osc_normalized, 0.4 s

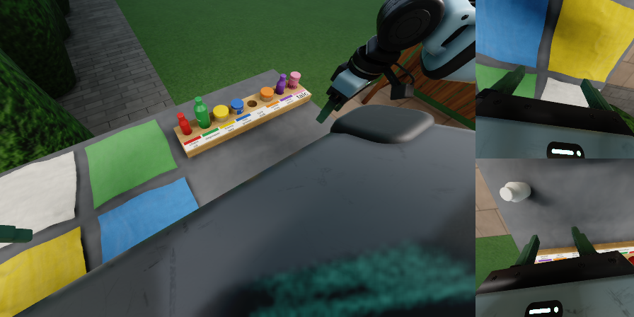R 319 -418 966, 6 3 -100, -12 99 2, 64. L 379 331 984, 0 0 -100, 1 100 0, 110. Base. Head -31 61. Camera 174 -34 1283, 42 -25 -87, -52 -85 0

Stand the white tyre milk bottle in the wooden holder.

[-0.343, -0.377, -0.042, -0.025, 0.081, -0.049, -0.21, 0.000, 0.000, 0.000, 0.000, 0.000, 0.000, -1.00, 0.000, 0.000, 0.000, 0.000, 0.000]
